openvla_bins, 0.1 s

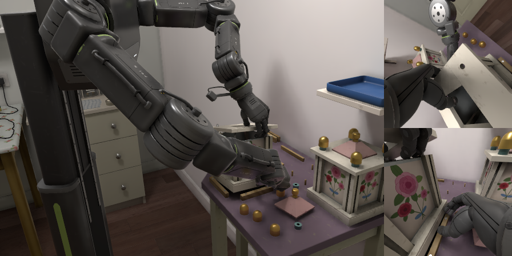R 211 154 958, -26 51 82, 91 -15 38, 33, tips 12 17 105, 20 62 105, 5 62 105, -8 34 56, -17 33 50. L 180 10 974, 17 69 70, -63 -48 62, 26, tips 12 -19 104, 19 -55 103, 6 -59 105, -8 -34 55, -18 -33 50. Base. Camera 555, -6 -93 -37

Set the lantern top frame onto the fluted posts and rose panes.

128 129 128 126 128 127 110 128 128 128 128 128 128 128 128 128 128 128 128 128 128 128 128 129 127 130 127 127 133 128 128 128 128 128 128 128 128 128 128 128 128 128 128 128 128 128 128
